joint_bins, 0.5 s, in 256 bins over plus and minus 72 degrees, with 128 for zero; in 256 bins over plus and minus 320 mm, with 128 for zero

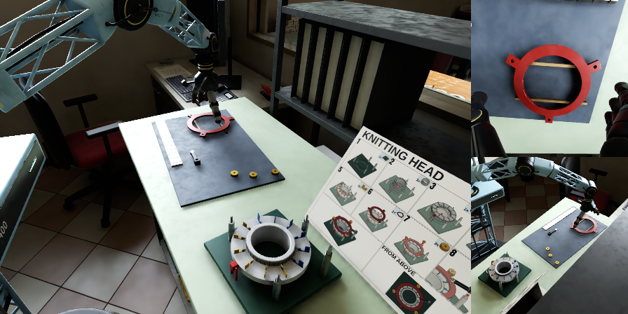R joints -35 64 20 59 -22 61 -40, 684 612 79, 0 -3 -100, -11 99 -3, 152, tips 0 -119 156, 30 118 160, 0 118 160, -30 118 160. Torso joints 580. Base. Camera 476 -516 632, 23 79 -57, 96 -28 0

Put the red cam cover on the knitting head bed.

128 133 126 128 127 122 129 255 128 128 128 128 128 128 128 128 128 128 128 128 128 128 128 128
